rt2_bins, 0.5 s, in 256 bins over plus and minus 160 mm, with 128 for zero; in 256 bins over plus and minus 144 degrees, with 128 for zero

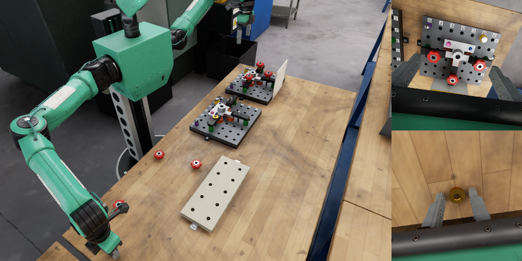R 626 -634 16, 0 0 -100, 99 15 0, 39. L 387 452 286, 0 0 -100, -18 98 0, 110. Base. Camera 1070 -683 824, -50 54 -67, 75 66 -4

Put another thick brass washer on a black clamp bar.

0 128 128 126 128 128 128 255 128 128 128 128 128 128 0 128 128 128
